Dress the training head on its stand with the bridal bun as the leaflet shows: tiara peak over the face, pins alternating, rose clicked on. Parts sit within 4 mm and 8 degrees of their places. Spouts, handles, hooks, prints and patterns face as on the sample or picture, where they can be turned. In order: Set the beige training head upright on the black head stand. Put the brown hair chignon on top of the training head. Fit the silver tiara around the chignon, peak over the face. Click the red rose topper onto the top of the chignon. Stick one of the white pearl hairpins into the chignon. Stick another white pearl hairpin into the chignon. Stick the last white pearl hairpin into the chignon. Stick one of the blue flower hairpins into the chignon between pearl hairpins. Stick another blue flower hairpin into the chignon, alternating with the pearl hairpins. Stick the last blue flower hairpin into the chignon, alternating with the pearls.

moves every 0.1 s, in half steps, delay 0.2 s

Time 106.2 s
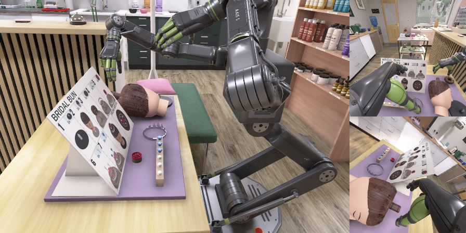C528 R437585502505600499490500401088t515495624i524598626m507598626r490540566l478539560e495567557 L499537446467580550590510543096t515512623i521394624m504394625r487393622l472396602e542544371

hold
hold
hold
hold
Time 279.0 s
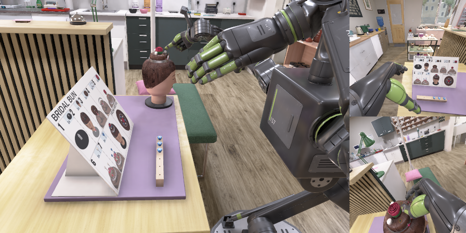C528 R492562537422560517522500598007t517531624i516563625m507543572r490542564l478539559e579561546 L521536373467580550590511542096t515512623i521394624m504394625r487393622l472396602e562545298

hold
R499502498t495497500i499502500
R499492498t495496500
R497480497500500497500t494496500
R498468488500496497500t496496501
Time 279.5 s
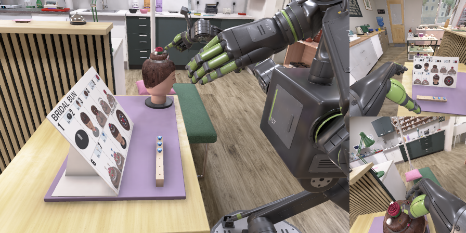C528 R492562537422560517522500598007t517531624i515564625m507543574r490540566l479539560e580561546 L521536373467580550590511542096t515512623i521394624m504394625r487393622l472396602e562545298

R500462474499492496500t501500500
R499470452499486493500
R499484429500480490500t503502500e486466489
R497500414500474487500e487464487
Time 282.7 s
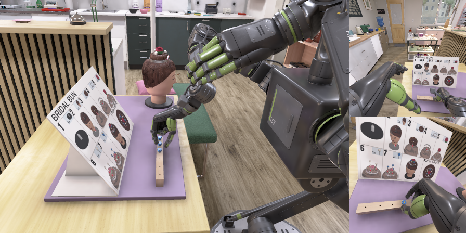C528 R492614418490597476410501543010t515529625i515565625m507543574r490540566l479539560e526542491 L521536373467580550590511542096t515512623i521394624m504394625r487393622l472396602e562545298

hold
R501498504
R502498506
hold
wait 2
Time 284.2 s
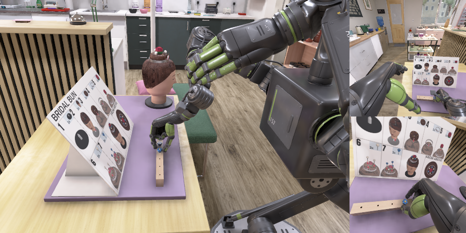C528 R491620419489596475410501544010t515529625i515565625m507543574r490540566l479539560e525545491 L521536373467580550590511542096t515512623i521394624m504394625r487393622l472396602e562545298

hold
Rt500505500i501495500
hold
Rt500505500
Rt500501500i500499500
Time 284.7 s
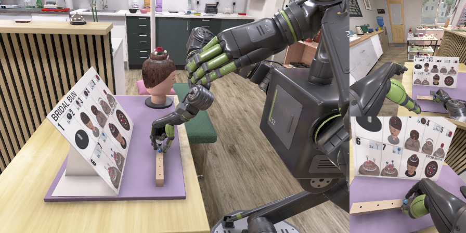C528 R491620419489596475410501544007t515531625i515563625m507543574r490540566l479539560e524545491 L521536373467580550590511542096t515512623i521394624m504394625r487393622l472396602e562545298

Rt500505498i500495498l500500499
Rt501510497i501491497m500500497r500500497l500500497
Rt501512496i502489496
Rm500500497r500500497
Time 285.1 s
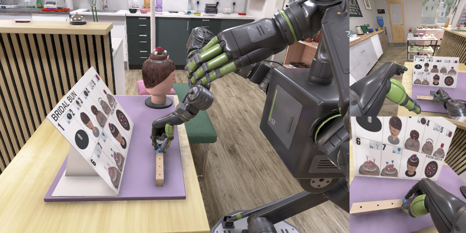C528 R491620419489596475410501544005t515532625i515561625m507543574r490540566l479539559e524545491 L521536373467580550590511542096t515512623i521394624m504394625r487393622l472396602e562545298

Rm500500497r500500497l501501498
Rm500500497l501501498
Rm500500497r500500497l501501498
Rm500500497r500500497l500500498
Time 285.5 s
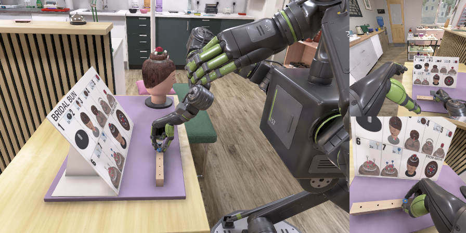C528 R491620419489596475410501544003t515533624i516560625m507544570r490540562l479540556e524545491 L521536373467580550590511542096t515512623i521394624m504394625r487393622l472396602e562545298

hold
Rm500500497r500501497l500500498
hold
Rm500500497l500501498
hold
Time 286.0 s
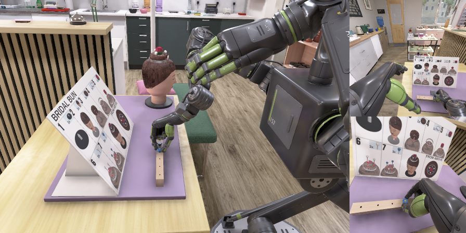C528 R491620419489596475410501544003t515533624i516560625m507544566r490540558l479540553e524545491 L521536373467580550590511542096t515512623i521394624m504394625r487393622l472396602e562545298

R501490502m500501498r499501499
R501478502
R501466502
R503460503i501489497r500502499e512476505
R501458507e514474511
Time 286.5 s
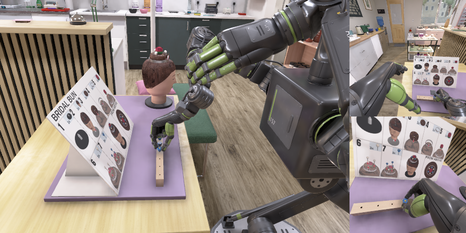C528 R491618419489596475410501544004t515534624i516560625m507545563r490541557l478541551e525544491 L521536373467580550590511542096t515512623i521394624m504394625r487393622l472396602e562545298

R500454516500504500500e517476517
R495450532500508500500t501508498i502491497e521478529
R492444550500512500500t501505499i501494498e530478543
R488440567500516500500t500504499i500495499m500500502r500499501l500500501e536480553
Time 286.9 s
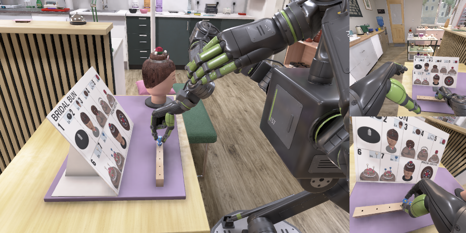C528 R491610421489596475410501545004t515534624i515561625m507545562r490543556l478541551e528539494 L521536373467580550590511542096t515512623i521394624m504394625r487393622l472396602e562545297

R485440579500520500500i500496499m500500503r500499502e540484558
R484440585497522500500r500499503l501499502e543486555
R484442588500522500500m499500502
R482442589500524500500
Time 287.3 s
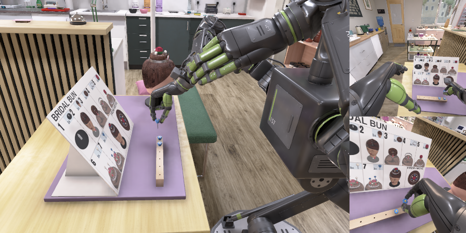C528 R488597434486596477416501555005t515533624i515561626m507545564r490542557l478541552e535535504 L521536373467580550590511542096t515512623i521394624m504394625r487393622l472396602e562545298

R482444589500524500500i501494498m500500501
R482446589500524500500
R482448589500524500500e535496533
R484450591500526500500t501506498e534496529
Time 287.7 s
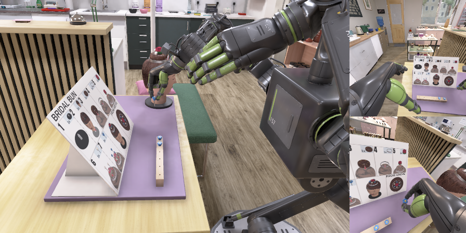C528 R484585453482596478427502568005t515533624i515561625m506544566r490542559l479540553e544534516 L521536373467580550590511542096t515512623i521394624m504394625r487393622l472396602e562545297

R484448591501526502500e530498524
R485450592500526500500r500500499e526502523
R485452592500526500500t500507498i501493498m500500499l500501499e524502519
R486454594501526502500e521502516
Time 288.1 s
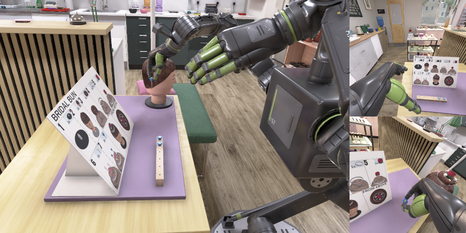C528 R479574473478596482441502581005t515533624i516561625m507544566r490542559l479540553e552534522 L521536373467580550590511542096t515512623i521394624m504394625r487393622l472396602e562545297

R488456595501526502500t500508498i501492498m500500498r500501498l500501498e519500513
R490458596500526500500i501491498m500500498
R493462596502524499500
R494468598503524500500t501510498i501490497
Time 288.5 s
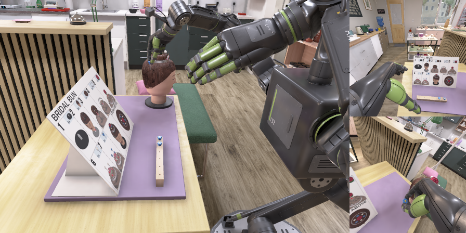C528 R476564494475596486458502591004t515533624i516561625m507544565r490542558l478541552e556534526 L521536373467580550590511542096t515512623i521394624m504394625r487393622l472396602e562545298

R497472601503524500500t502511497i502490496e511500507
R502478594502522499500t501510497i501491497m500501499e511500507
R505484581502520499500t501509497i501492497r499501499e508502506
R505492563503516500500t501510497i502491497
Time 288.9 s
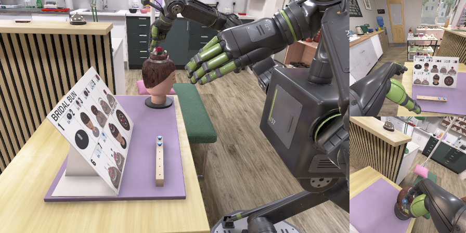C528 R474557516473596491475502597004t515533624i516560625m507544564r490543557l478542551e559535528 L521536373467580550590511542096t515512623i521394624m504394625r487393622l472396602e562545298

R505496545503510500500t500506498i501494498
R505498525t500504499i501496499m499499502r500499501l500500501
Rr500499502l501499502
Rm500499503
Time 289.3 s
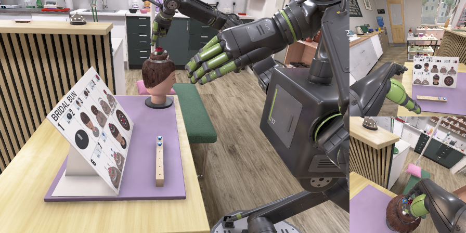C528 R475555531473596495486501599005t515533624i516560625m507545563r489543556l478542551e560536530 L521536373467580550590511542096t515512623i521394624m504394625r487393622l472396602e562545297

Rr500499502
hold
R502498499
hold
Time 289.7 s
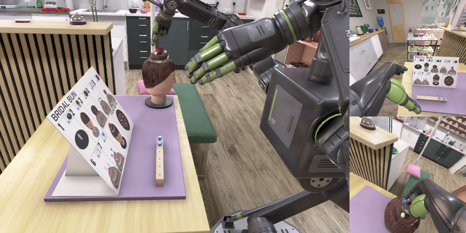C528 R475555532473596496486501599005t515533624i516561625m507544566r490542559l479541553e560536530 L521536373467580550590511542096t515512623i521394624m504394625r487393622l472396602e562545297

R502498496
hold
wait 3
R502502499500502500500
R502506499
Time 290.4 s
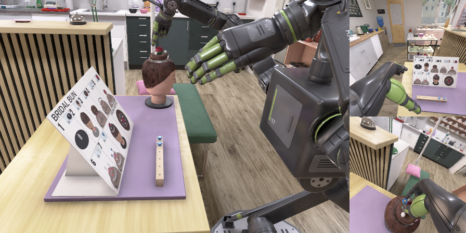C528 R475555532473596496486501599005t515533624i516561625m507544566r490542559l479541553e560536530 L521536373467580550590511542096t515512623i521394624m504394625r487393622l472396602e562545298

R502510499
R500510500
R500508500
R502508499
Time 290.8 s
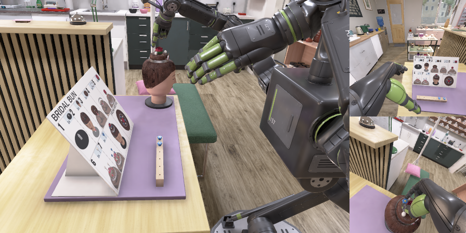C528 R475557532473596496487501599005t515533624i516561625m507544566r490542559l479541553e560537530 L521536373467580550590511542096t515512623i521394624m504394625r487393622l472396602e562545298

R502508499
R502510499
R502510499
R502510499
